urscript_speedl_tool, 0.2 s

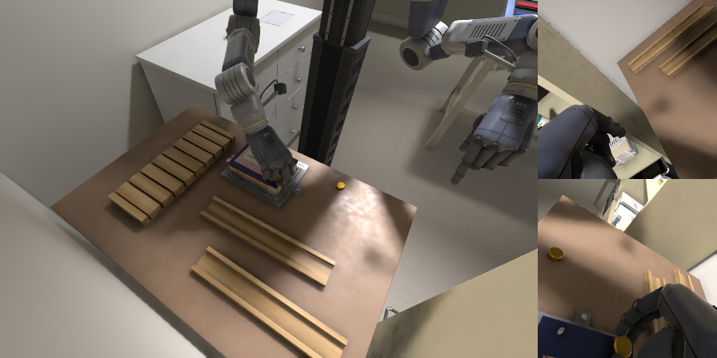R 26 501 396, 2 100 -3, 65 -4 -76, 18, tips 15 31 125, 24 63 126, 6 64 126, -10 40 58, -21 39 53. L 393 381 341, 0 100 0, 55 0 84, 63, tips 15 7 124, 15 -99 126, 6 -44 74, -10 -40 66, -21 -39 59. Base. Camera 571, 1 79 61, 100 -1 0

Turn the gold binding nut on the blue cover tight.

speedl(in_tool([0.001, 0.002, -0.001, 0.00, -0.03, 1.85]), a=5) # right
rq_move(248) # right
set_thumb([0.004, 0.011, -0.004]) # right
set_index([0.000, -0.007, -0.004]) # right
set_middle([-0.005, -0.006, -0.003]) # right
set_ring([0.001, 0.003, -0.007]) # right
set_little([-0.002, 0.005, -0.004]) # right
speedl(in_tool([0.000, 0.000, 0.000, 0.00, 0.00, 0.00]), a=5) # left
rq_move(88) # left
set_thumb([0.000, 0.000, 0.000]) # left
set_index([0.000, 0.000, 0.000]) # left
set_middle([0.000, 0.000, 0.000]) # left
set_ring([0.000, 0.000, 0.000]) # left
set_little([0.000, 0.000, 0.000]) # left
set_base([0.000, 0.000, 0.00])
